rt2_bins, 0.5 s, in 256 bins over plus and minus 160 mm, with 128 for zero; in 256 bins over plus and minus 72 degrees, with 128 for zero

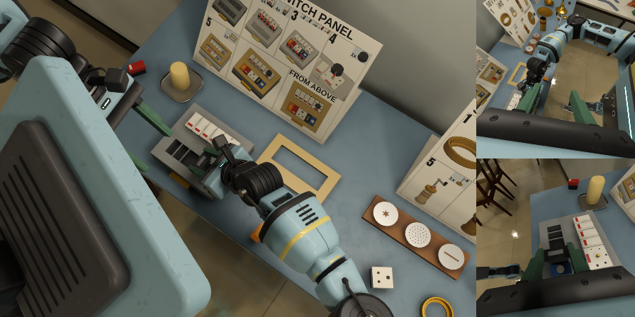R 478 26 99, 3 75 -66, 100 -4 0, 44. L 377 14 417, 6 -69 -72, -100 -8 0, 57. Base. Camera 247 -248 1082, 27 20 -94, 58 -82 -1

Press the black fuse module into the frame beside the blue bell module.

0 128 128 113 128 128 128 176 128 128 128 128 128 128 124 128 128 128
